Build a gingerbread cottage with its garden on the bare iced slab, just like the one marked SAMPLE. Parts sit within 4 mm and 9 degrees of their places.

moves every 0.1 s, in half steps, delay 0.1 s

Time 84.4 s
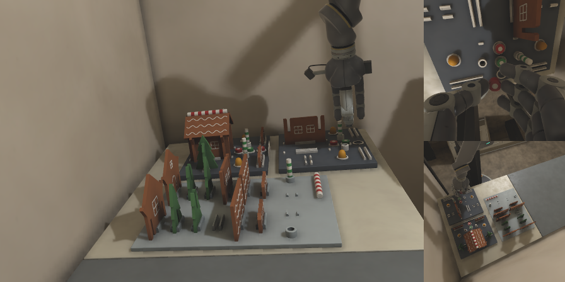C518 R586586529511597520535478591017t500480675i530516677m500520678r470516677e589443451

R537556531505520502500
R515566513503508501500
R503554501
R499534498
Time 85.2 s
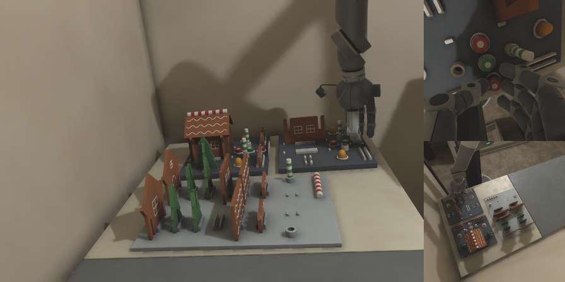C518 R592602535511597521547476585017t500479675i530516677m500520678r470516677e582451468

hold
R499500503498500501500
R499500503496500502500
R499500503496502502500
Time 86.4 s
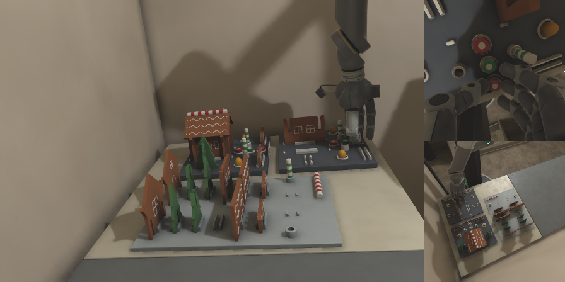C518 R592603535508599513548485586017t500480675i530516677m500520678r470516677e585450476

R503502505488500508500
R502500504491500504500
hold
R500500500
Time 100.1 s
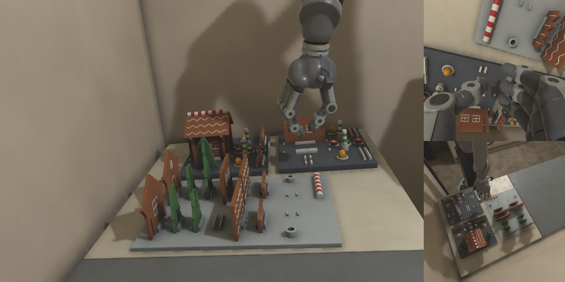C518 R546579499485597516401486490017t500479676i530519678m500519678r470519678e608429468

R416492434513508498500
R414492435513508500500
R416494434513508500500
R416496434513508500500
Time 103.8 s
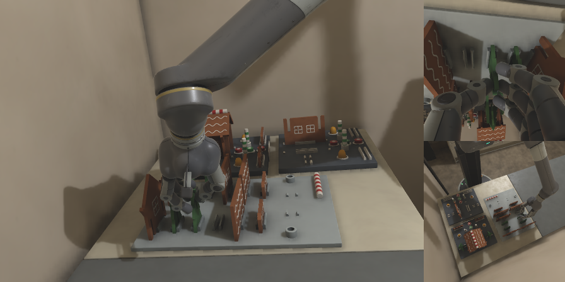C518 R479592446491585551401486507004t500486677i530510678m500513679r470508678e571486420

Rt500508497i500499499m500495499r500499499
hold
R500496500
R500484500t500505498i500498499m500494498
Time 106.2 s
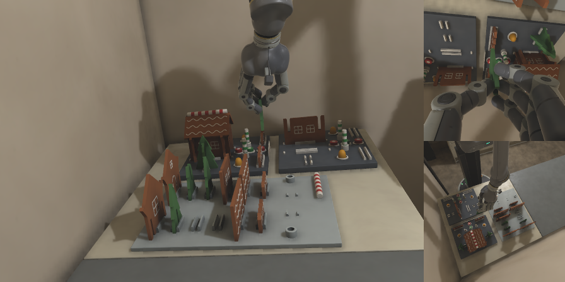C518 R526563517491586551401486506001t500489675i530508676m500513679r470506676e596437447

R562502590
R565504591
R565504591t500503499i500501500r500501501
R562504590t500502500m500494498r500502501
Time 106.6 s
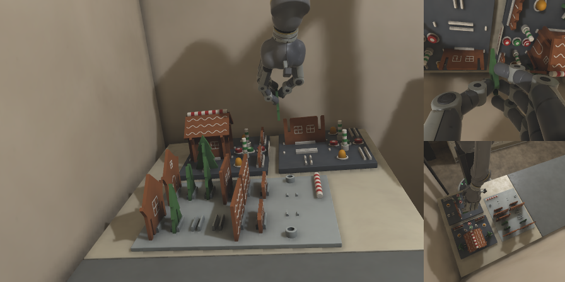C518 R540564537491586551401486506001t500489675i530508677m500513679r470506676e599434456

R562506590
R562508588503498501500
R561514586
R552538573500500500500
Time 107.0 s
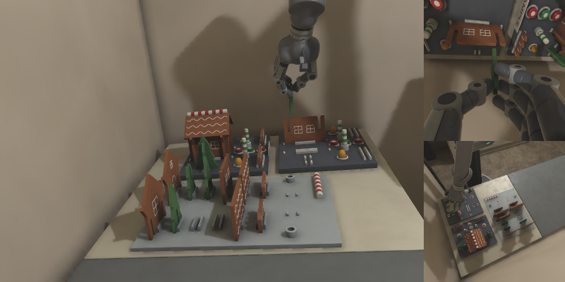C518 R555566560490585551401486505002t500488676i530509677m500513679r470508677e601434471

R540566556
R519580531t500503498
R503578507t500504498
R498560496t500505498i500499500m500493497r500499500
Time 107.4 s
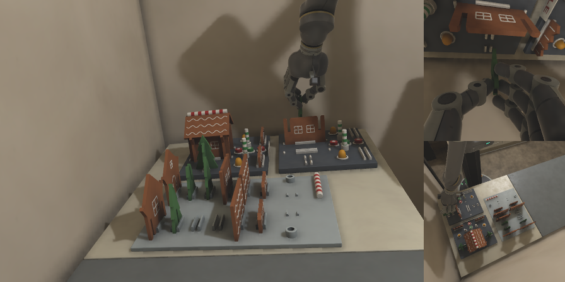C518 R561580568491586551401486505002t500488676i530509677m500513679r470508677e594441478

R498538496
R502516499t500506498m500492497
R500504500r500499500
Ri500499500
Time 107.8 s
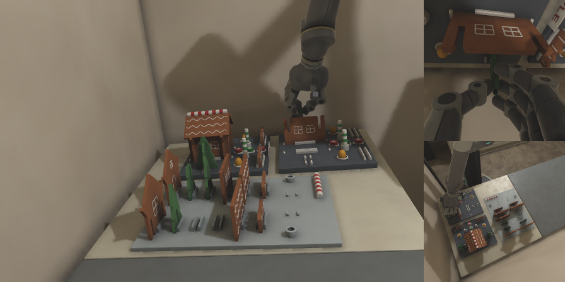C518 R560587568490585551401486505001t500489676i530508677m500513679r470507677e587448478

R499500498
hold
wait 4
Rt500504499
R502500499498500501500
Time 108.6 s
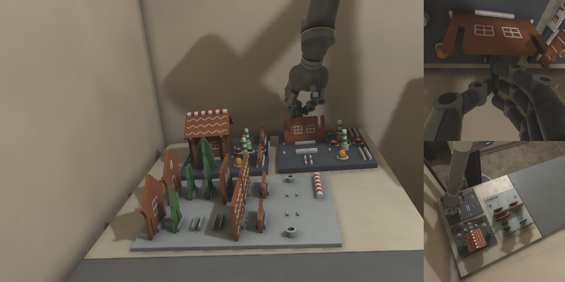C518 R560587568490585551401486505001t500489676i530508677m500513679r470507677e587448478

hold
R502500499497502499500t500504498
R502502499495502498500
R500502500495502498500
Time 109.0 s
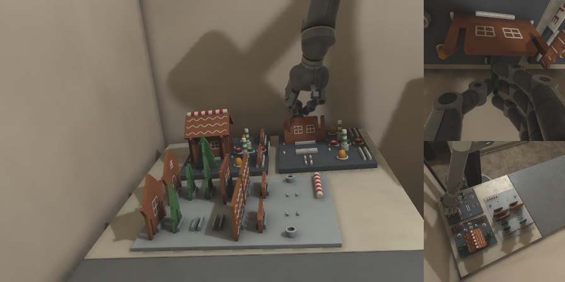C518 R561587567491586550401486506001t500489676i530508677m500513679r470507677e588447479

R502500499492504497500
R501502497492504497500
R502506499496504500500
R500510500
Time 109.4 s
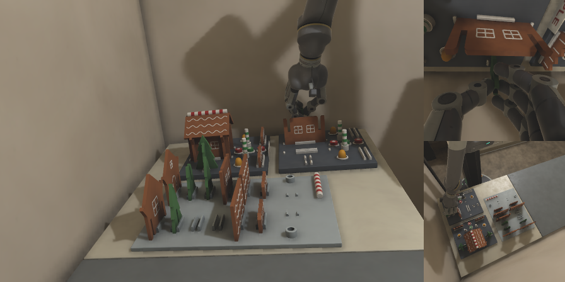C518 R561588567494589545401488510001t500489676i530507677m500513679r470507677e592446486

R500510500498500501500
R500510500
R500510500
R499510498
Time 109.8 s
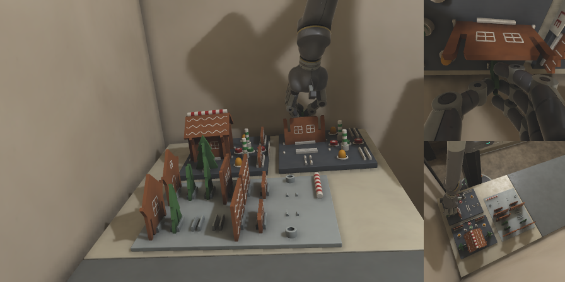C518 R561590567494589545401488510001t500489676i530507677m500513679r470507677e591447487

Rt500505498m500491496
Ri500499499r500499499
Rt500506498
hold
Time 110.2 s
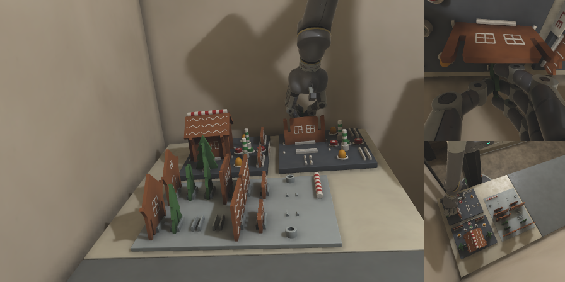C518 R561591567494589545401488510001t500489676i530507677m500513679r470507677e591447487

Rt500503499m500495498
Rt500501500m500499500r500501501
Rt500498500i500501501m500501500r500502501
Rt500497500i500503501m500502500r500504501
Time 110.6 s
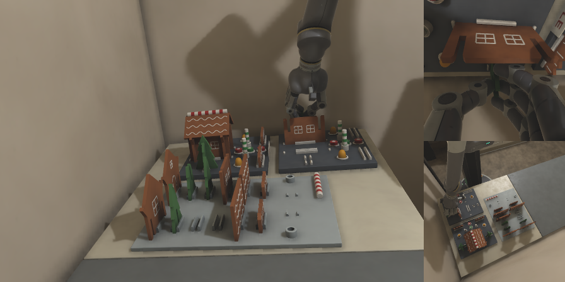C518 R561591567494589545401488510002t500489676i530507676m500514679r470506676e591447487

Rt500496500i500505500m500503499r500505500
Rt500493500i500508500m500505499r500508500
Ri500507501r500508501
Ri500506501m500501500
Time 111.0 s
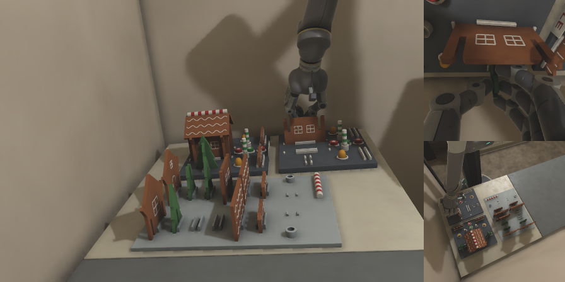C518 R561591567494589545401488510009t500485676i530511677m500517678r470511677e591448487

Rr500504501
hold
Rt500499500m500499500
R500498500
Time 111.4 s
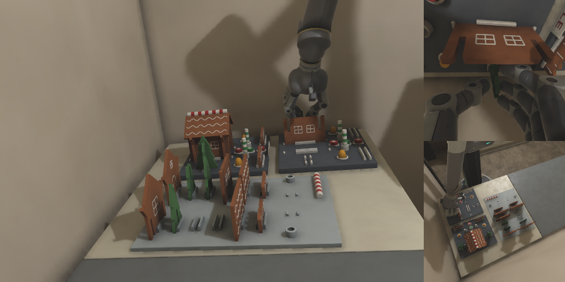C518 R561591567494589545401488510014t500481676i530517678m500518678r470517678e591448487

R500494500
R500482500
R499464498
R497442493
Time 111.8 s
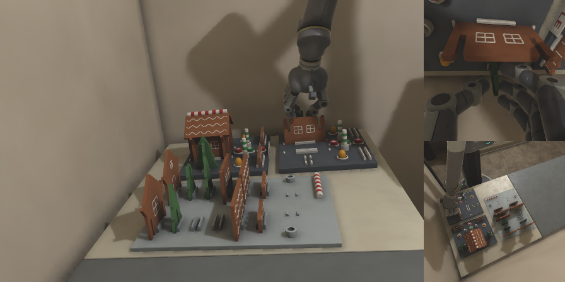C518 R561589567494589545401488510014t500480676i530517678m500518678r470517678e592446487

R484430481497500499500
R464434462494500501500
R444450442490500502500
R432470430487500502500
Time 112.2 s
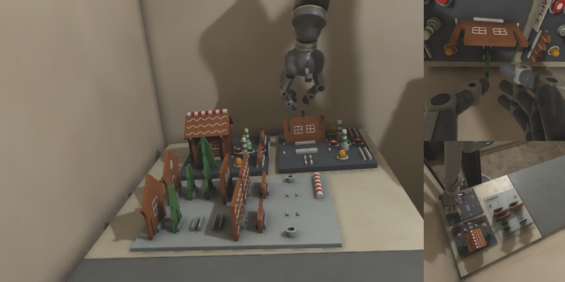C518 R555574561493591542401488510014t500480676i530517678m500518678r470517678e603436483

R427484426487500502500
R427490426488500503500
R429492425488500503500
R429492425488500503500
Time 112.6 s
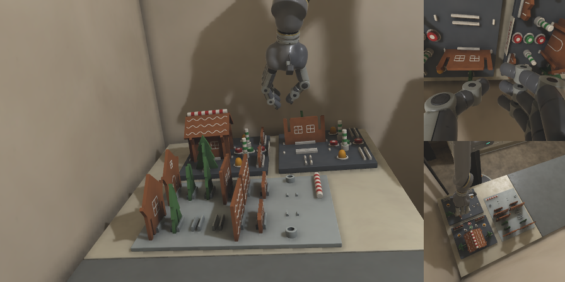C518 R540571544491594534402487511014t500480676i530517678m500518678r470517678e602435480

R428494423488500503500
R429496425486500502500
R429498425486500502500
R429500425488500503500
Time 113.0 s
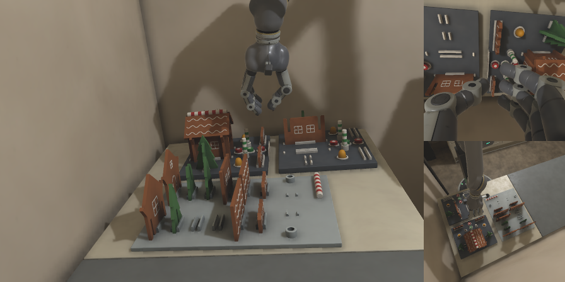C518 R524569526490596525402486513014t500480676i530517678m500518678r470517678e597438477

R428502423488500503500
R429504425486500504500
R428506428486500504500
R430508427488500503500
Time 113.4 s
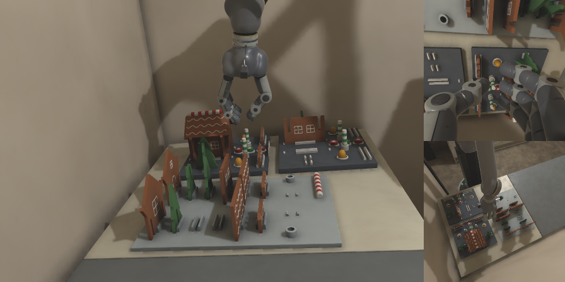C518 R510570511488598517402486514014t500480676i530517678m500518678r470517678e593441476

R428510423488500503500
R428510423489500505500
R434514430489500505500
R444522442488500503500
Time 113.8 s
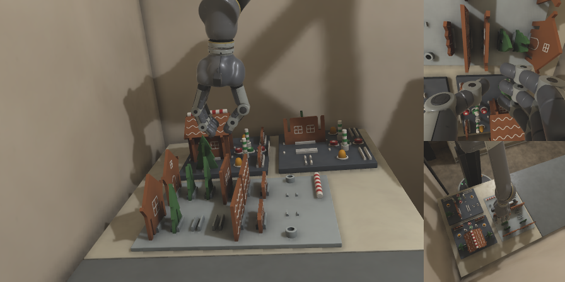C518 R494572494486599508402485516014t500480676i530517678m500518678r470517678e585449473

R461528459
R483530482
R496524495499500503500
R501512502
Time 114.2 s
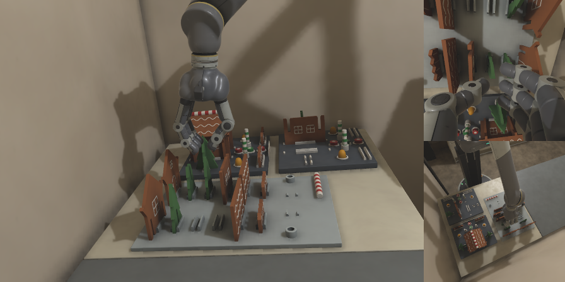C518 R486578484486599503402485516014t500480676i530517678m500518678r470517678e579456471

hold
hold
hold
hold
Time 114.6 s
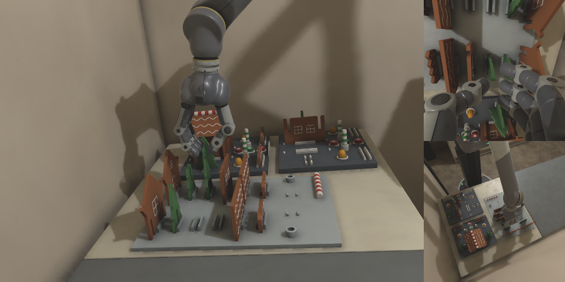C518 R486579484485599503403484517014t500480676i530517678m500518678r470517678e578457472

R499516503
R498532501
R498532501498500501500
R500522500
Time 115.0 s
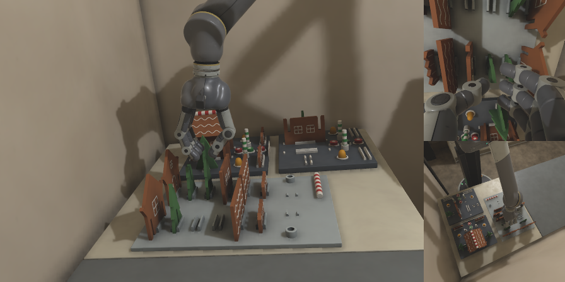C518 R485584484485599503403484517014t500480676i530517678m500518678r470517678e577460473

R501512502
hold
hold
hold
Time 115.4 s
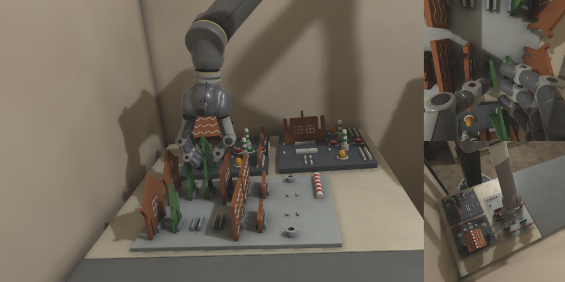C518 R485586484484599502403484517014t500480676i530517678m500518678r470517678e576461473

hold
Rt500502500i500499500m500498500r500498500
Rt500505500i500496500m500495500r500495500
Rm500495500
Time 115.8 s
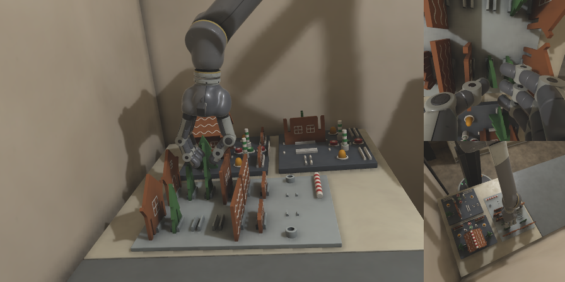C518 R485586484484599502403484517013t500481676i530517678m500517678r470517678e576460473

Rt500505500i500496500m500495500r500495500
Rt500505500i500496500m500495500r500495500
Rt500502500i500496501m500498500r500495500
Rt500500499i500496501m500500499r500495500
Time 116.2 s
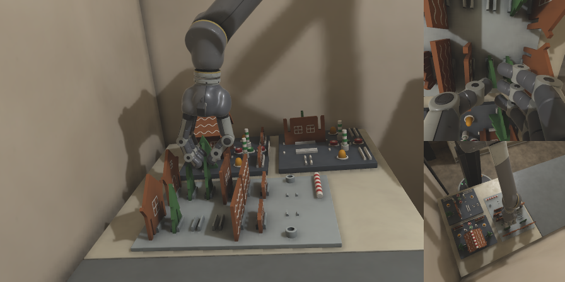C518 R485586484484599502403484517005t500485676i530513678m500513679r470511678e576460473

Rt500499499i500495500
Rt500504499i500500499m500496499r500500499
Rt500507498i500499499m500495499r500499499
Rt500510497i500499498m500494498r500498498
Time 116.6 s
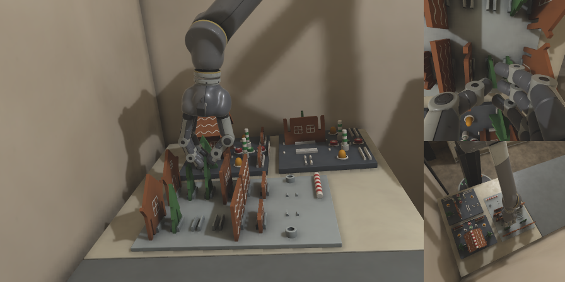C518 R485586484484599502403484517004t500485676i530508678m500513678r470507678e576460473

R500488500m500493498r500498499
R500474500t500507497
R502456499m500492497e515480504
R502444499m500491497
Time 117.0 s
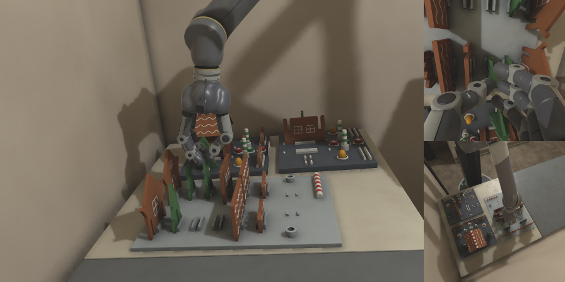C518 R485583484484599502403484517002t500488675i530507676m500514679r470506677e577459473

R509426509499504498500
R518412520499510498500
R534420539499520498500
R552444558498530496500
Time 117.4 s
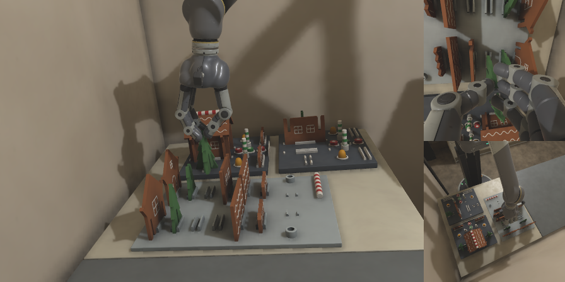C518 R488565487484599503404484522002t500488675i530507676m500514679r470505676e586448473

R558464567498536496500
R561476568498538496500
R563480568498536496500
R563484568498536496500
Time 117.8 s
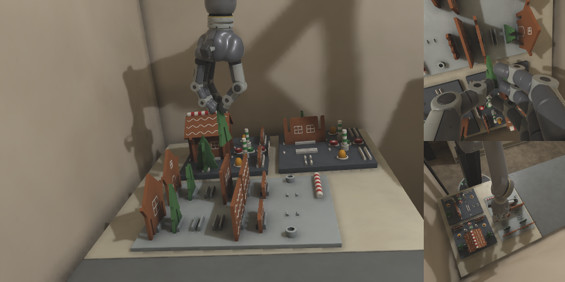C518 R499558500487599505412486545002t500488675i530507676m500514679r470505676e592442475

R561486568498538496500
R561486568498538496500
R563488568501536497500
R562488570501536497500
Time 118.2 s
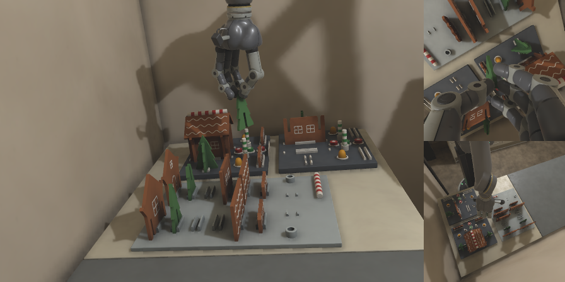C518 R515554518491599507430489571002t500488675i530507676m500514679r470505676e600436478

R563492568501536497500
R561494568502536499500
R563498568502538499500
R563498568502538499500
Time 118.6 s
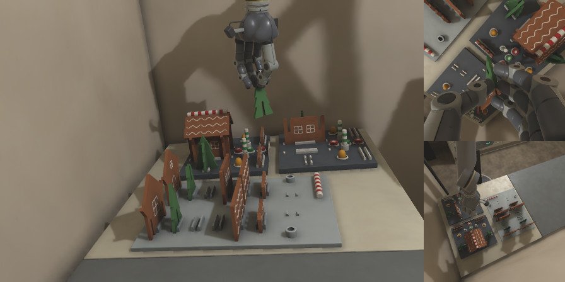C518 R529553533494599510453488587002t500488675i530507676m500514679r470505676e604434480

R561502568502536499500t500505498
R561506568502536499500
R562510566502536499500
R562510566502536499500
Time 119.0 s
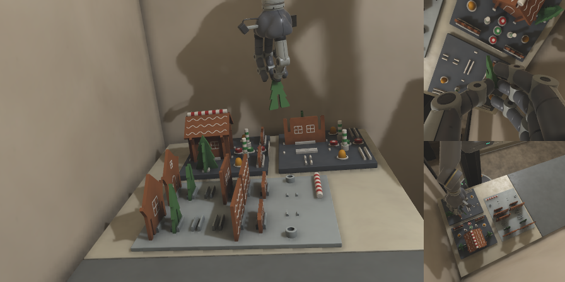C518 R542553549497599512479488597002t500488675i530507676m500514679r470505676e606434483

R561510568504536500500
R561512568504536500500
R554520558503532501500
R541528545503524501500
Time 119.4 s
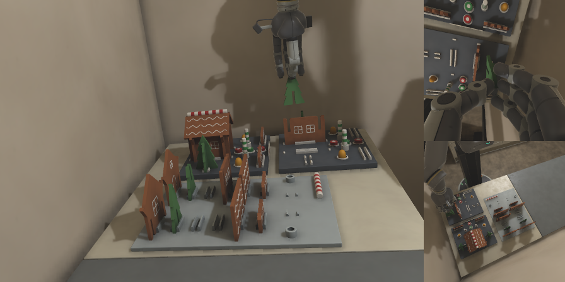C518 R554556562501599514504486599002t500488675i530507676m500514679r470505676e606435487

R523532525502514499500
R508532507
R500520500
hold
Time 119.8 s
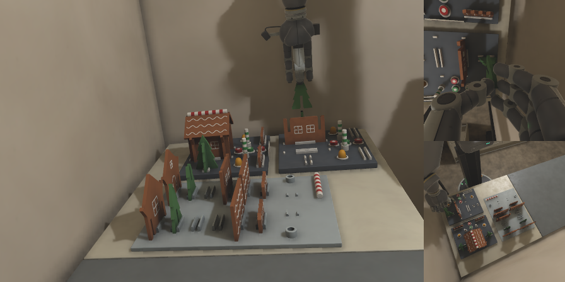C518 R560563569502599515516485598002t500488675i530507676m500514679r470505676e604438491

Rm500490496
hold
R500500500
hold
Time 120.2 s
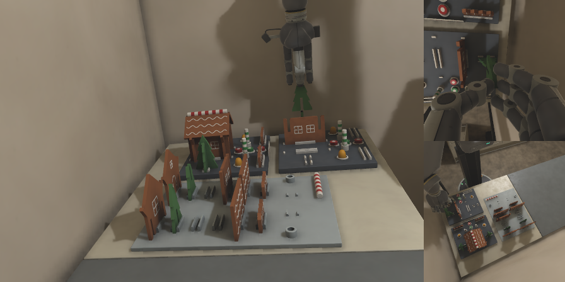C518 R560563569502599515516485598002t500488675i530507676m500514679r470505676e604438491

hold
R500500500503500501500
hold
hold
hold
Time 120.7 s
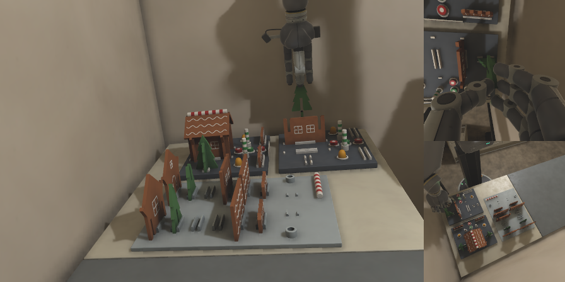C518 R560563569502599516516484597002t500488675i530507676m500514679r470505676e604438490

R500502500502500499500
R500502500506500499500
R500504500
R499508498504500498500
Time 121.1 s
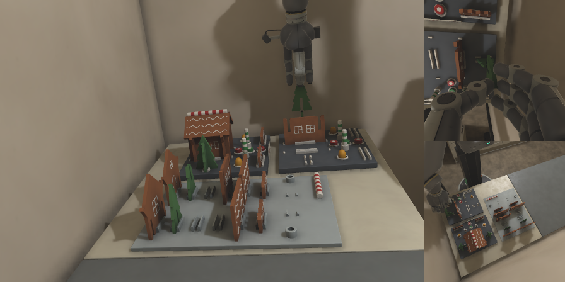C518 R560564569502598519516481597002t500488675i530507676m500514679r470505676e603438489

R500510500504500498500
R500512500
R500510500
R500510500
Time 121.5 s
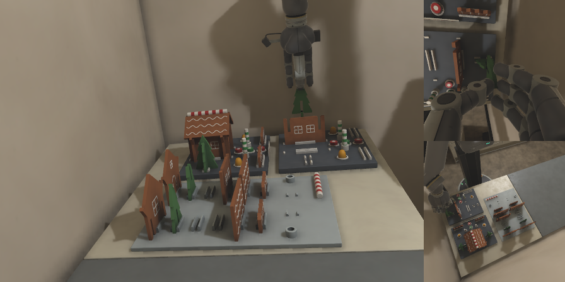C518 R560566569503598520516479597002t500488675i530507676m500514679r470505676e602439489

R500510500
R500512500
R500510500
R500510500
